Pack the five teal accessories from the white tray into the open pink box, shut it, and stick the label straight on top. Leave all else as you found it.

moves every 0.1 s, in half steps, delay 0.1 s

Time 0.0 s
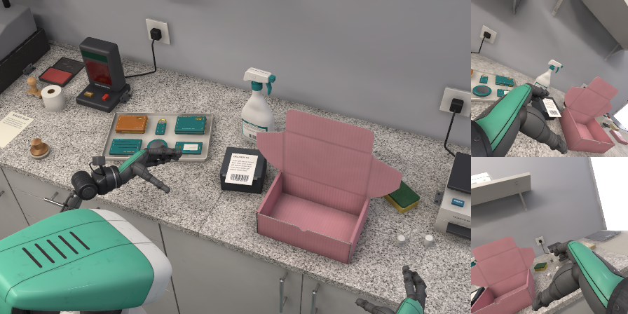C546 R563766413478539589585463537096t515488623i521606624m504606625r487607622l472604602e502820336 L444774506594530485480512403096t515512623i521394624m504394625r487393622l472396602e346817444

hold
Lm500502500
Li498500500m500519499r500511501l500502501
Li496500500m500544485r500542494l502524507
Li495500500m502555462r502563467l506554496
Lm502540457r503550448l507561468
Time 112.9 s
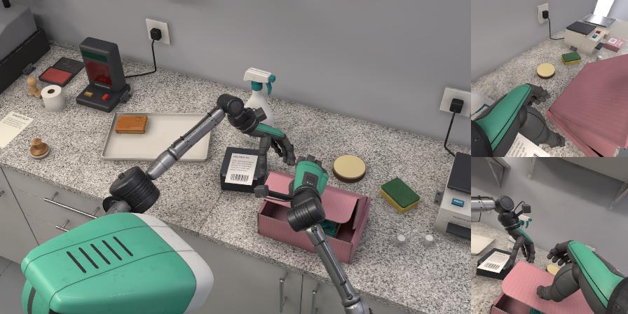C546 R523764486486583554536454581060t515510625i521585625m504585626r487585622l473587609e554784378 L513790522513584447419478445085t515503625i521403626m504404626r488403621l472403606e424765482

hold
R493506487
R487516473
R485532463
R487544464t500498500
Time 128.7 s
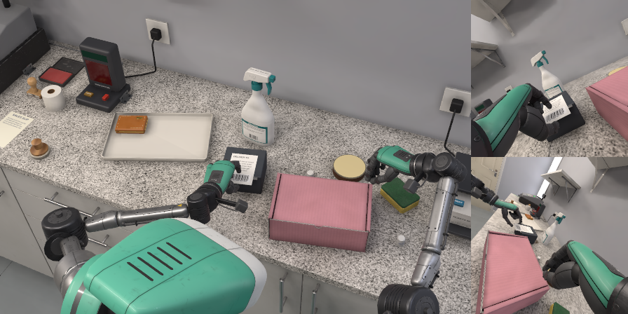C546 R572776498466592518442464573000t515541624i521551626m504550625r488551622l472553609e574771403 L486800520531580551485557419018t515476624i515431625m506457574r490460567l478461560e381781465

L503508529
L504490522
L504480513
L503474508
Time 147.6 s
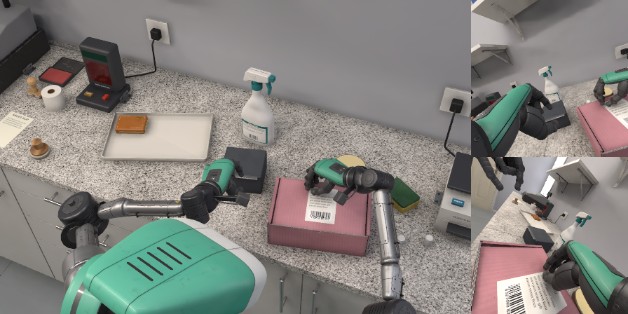C546 R536794506466592519442464573004t515537624i521556626m504557625r487558622l472560609e567787403 L488770491538583541494546411013t515473624i515433625m506457574r490459566l479461560e393775472

R507494443t500501500
R506498440
R506502440
R505504444
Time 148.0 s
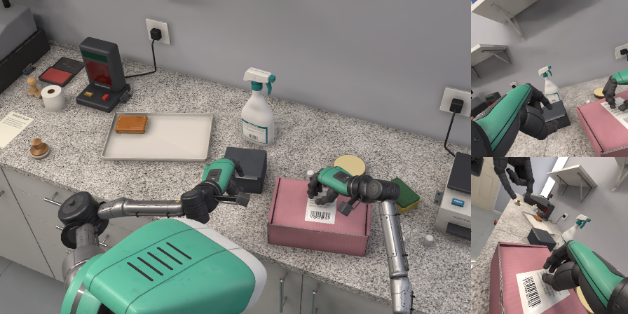C546 R537793496466592519442464573006t515536625i521557625m504557625r487558622l472560609e572790394 L488770491538583541494546411013t515473624i515433625m506457574r490459566l479461560e393775472

R504510457e519504460
R504516475
R501518489
R499518497
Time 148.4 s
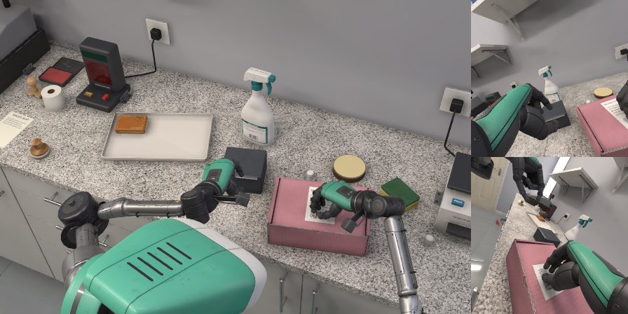C546 R538795486466592519442463573006t515536625i521557625m504557625r487558622l472560609e576792385 L488770491538583541494546411013t515473624i515433625m506457574r490459566l479461560e393775472

R500514500
hold
hold
Rt500495501
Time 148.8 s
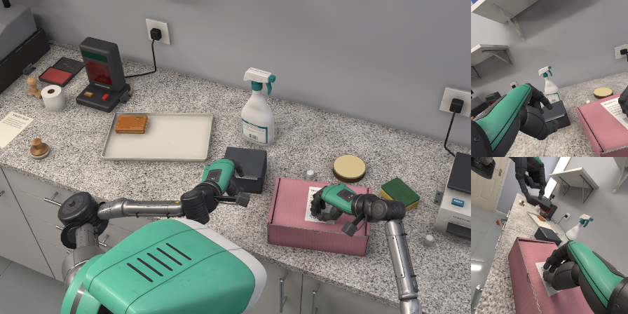C546 R538796486466592519442463572001t515541623i521557625m504557625r487558622l472560609e576792384 L488770491538583541494546411013t515473624i515433625m506457574r490459566l479461560e393775472

Rt500494501
hold
Rt500493502
Rt500492502
R499506502t500487502i500504500m500504500r500504500l501504500
R501490503t500480502i500509500m500510500r500509500l500507500
R507468499497502501500t500472501i500514500m500514500r500512500l501510500
R532450487496508503500t500468499i500517500m500515500r500514500l499516500
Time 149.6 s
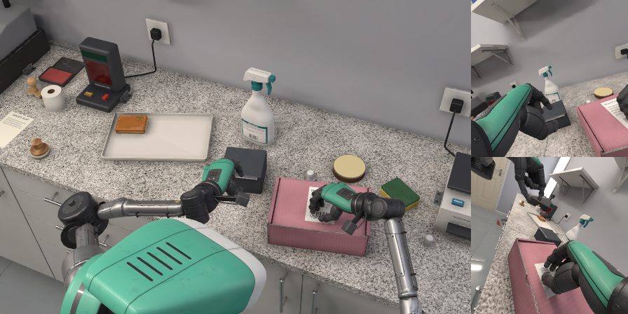C546 R538794486466592519442464573020t515528624i521563625m504563625r487564622l472565610e576792384 L488770491538583541494546411013t515473624i515433625m506457574r490459566l479461560e393775472

R557440473495514506500t500486499i500514500m500514500r500511500l500513500
R577440466493520510500t500499500m500509501r500509500l500510499
R587446462493524510500t500507500
R591450460491524509500t500506500
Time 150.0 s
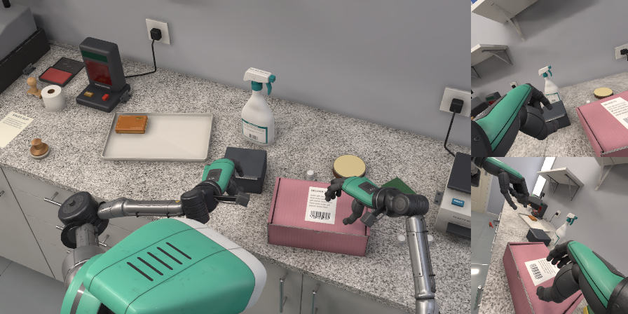C546 R551782480463591519453464581054t515510624i521579625m504579625r487578622l472580609e580787380 L488770491538583541494546411013t515473624i515433625m506457574r490459566l479461560e393775472

R589450459490524511500t500503500l500501500
R588450460490524511500
R582454464491522509500e518466466
R562464472495518506500
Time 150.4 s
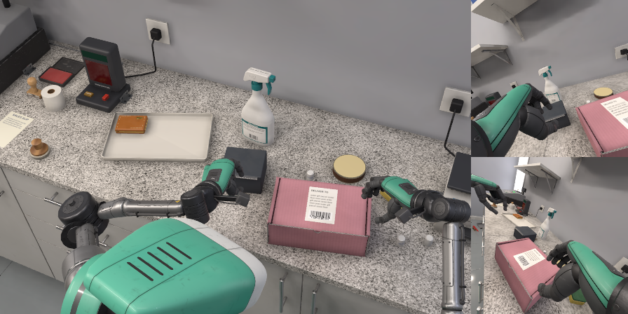C546 R570772471460589520471467590050t515514624i521579625m504580626r487579622l472582609e585781372 L488770491538583541494546411013t515473624i515433625m506457574r490459566l479461560e393775472

R541476481495512504500
R523488491
hold
hold
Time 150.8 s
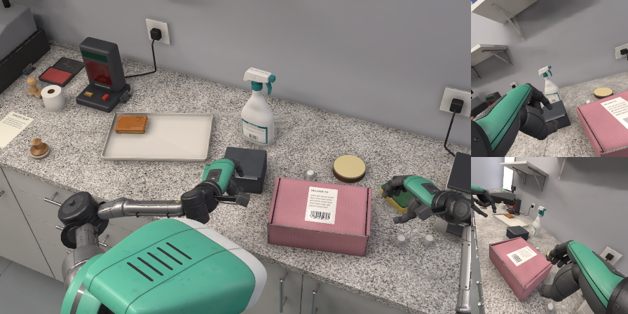C546 R578767468459589521479469593050t515514624i521579625m504580626r487579622l472582609e587777368 L488770491538583541494546411013t515473624i515433625m506457574r490459566l479461560e393775472

R498500499
hold
hold
hold
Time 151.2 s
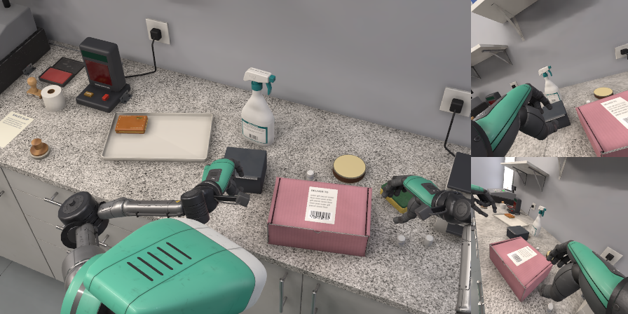C546 R578767468459589520478469592050t515514624i521579625m504580626r487579622l472582609e587777368 L488770491538583541494546411013t515473624i515433625m506457574r490459566l479461560e393775472

hold
hold
hold
hold
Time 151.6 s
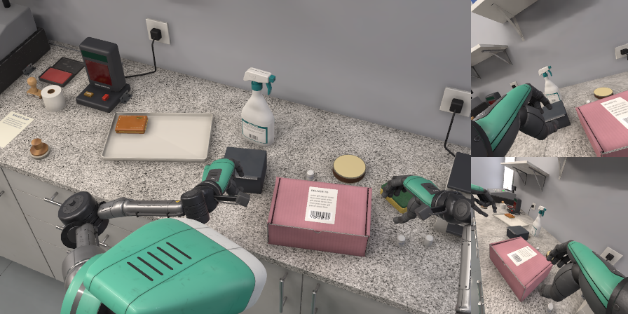C546 R578767468459589520478469592050t515514624i521579625m504580626r487579622l472582609e587777368 L488770491538583541494546411013t515473624i515433625m506457574r490459566l479461560e393775472

hold
hold
hold
hold
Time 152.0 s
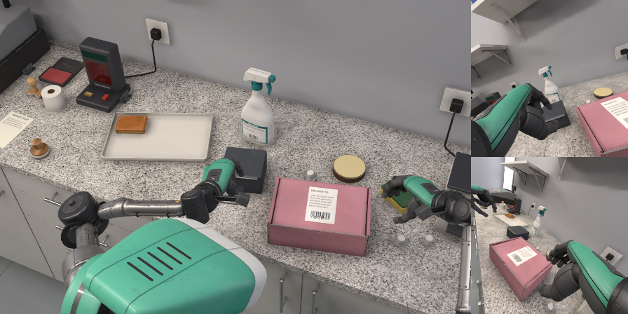C546 R578767468459589520478469592050t515514624i521579625m504580626r487579622l472582609e587777368 L488770491538583541494546411013t515473624i515433625m506457574r490459566l479461560e393775472

done
